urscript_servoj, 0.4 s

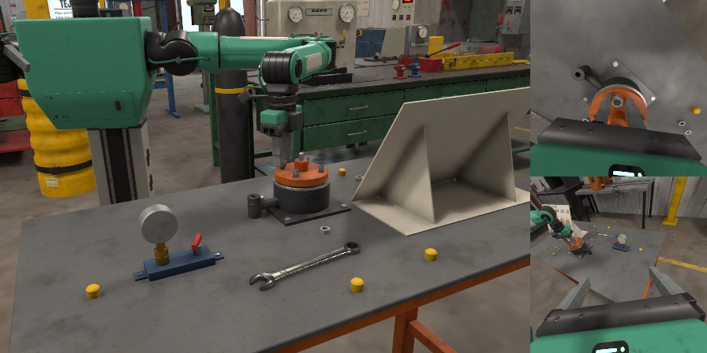R joints 68 48 -40 141 -103 72 34, 445 -82 336, 47 70 -53, 82 -58 -4, 110. L joints -13 88 12 118 -93 90 -101, 431 499 111, 2 1 -100, -79 62 -1, 27. Torso joints 652. Base. Camera 1394 374 426, -94 8 -35, 9 100 -2
servoj([1.1943, 0.8398, -0.6896, 2.4586, -1.7941, 1.2627, 0.5885]) # right
rq_move(0) # right
servoj([-0.2203, 1.5343, 0.2118, 2.0591, -1.6204, 1.5660, -1.7567]) # left
rq_move(192) # left
set_torso([0.652])
set_base([0.000, 0.000, 0.0000])

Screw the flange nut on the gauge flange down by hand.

servoj([-0.2347, 1.5453, 0.2176, 2.0578, -1.6140, 1.5536, -0.8236]) # left
set_base([0.000, 0.000, -0.0002])
